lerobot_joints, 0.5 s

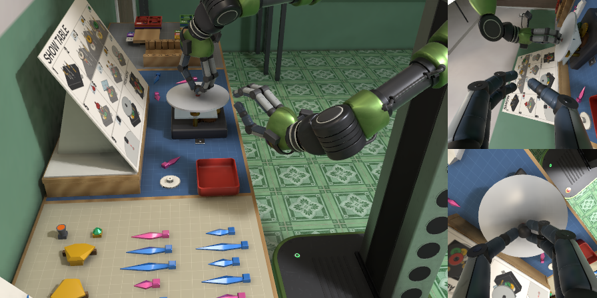R joints -21 0 87 -37 -70 -110, 489 -128 113, 0 0 -100, -76 65 0, 10, tips 0 -13 143, 12 15 146, -12 12 145. L joints 20 -21 85 68 -63 -106, 406 105 191, 61 -77 18, 11 -14 -98, 16, tips 0 17 145, 12 -16 147, -12 -16 147. Torso joints 825. Base. Camera 528 928 625, -9 -83 -56, -100 9 2
{"right_j1.pos": -21.4, "right_j2.pos": 0.4, "right_j3.pos": 86.5, "right_j4.pos": -37.1, "right_j5.pos": -69.8, "right_j6.pos": -110.4, "right_grip.pos": 8, "right_thumb_x.pos": 0.0, "right_thumb_y.pos": -13.3, "right_thumb_z.pos": 142.9, "right_index_x.pos": 11.5, "right_index_y.pos": 14.6, "right_index_z.pos": 146.3, "right_middle_x.pos": -11.5, "right_middle_y.pos": 12.1, "right_middle_z.pos": 145.4, "left_j1.pos": 20.2, "left_j2.pos": -21.0, "left_j3.pos": 85.3, "left_j4.pos": 68.2, "left_j5.pos": -62.8, "left_j6.pos": -105.6, "left_grip.pos": 13, "left_thumb_x.pos": 0.0, "left_thumb_y.pos": 17.3, "left_thumb_z.pos": 145.2, "left_index_x.pos": 11.5, "left_index_y.pos": -16.0, "left_index_z.pos": 146.6, "left_middle_x.pos": -11.5, "left_middle_y.pos": -16.0, "left_middle_z.pos": 146.6, "t1.pos": 825.2, "forward.pos": 0.0, "left.pos": 0.0, "turn_left.pos": 0.0}

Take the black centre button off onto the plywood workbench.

{"right_j1.pos": -21.4, "right_j2.pos": 0.1, "right_j3.pos": 88.3, "right_j4.pos": -36.8, "right_j5.pos": -71.1, "right_j6.pos": -111.3, "right_grip.pos": 0, "right_thumb_x.pos": 0.0, "right_thumb_y.pos": 13.3, "right_thumb_z.pos": 129.1, "right_index_x.pos": 11.5, "right_index_y.pos": -10.5, "right_index_z.pos": 134.2, "right_middle_x.pos": -11.5, "right_middle_y.pos": -10.5, "right_middle_z.pos": 134.7, "left_j1.pos": 20.2, "left_j2.pos": -21.0, "left_j3.pos": 85.3, "left_j4.pos": 68.1, "left_j5.pos": -62.8, "left_j6.pos": -105.6, "left_grip.pos": 13, "left_thumb_x.pos": 0.0, "left_thumb_y.pos": 17.1, "left_thumb_z.pos": 145.5, "left_index_x.pos": 11.5, "left_index_y.pos": -16.3, "left_index_z.pos": 146.7, "left_middle_x.pos": -11.5, "left_middle_y.pos": -16.3, "left_middle_z.pos": 146.7, "t1.pos": 825.2, "forward.pos": 0.2, "left.pos": -0.2, "turn_left.pos": 0.0}
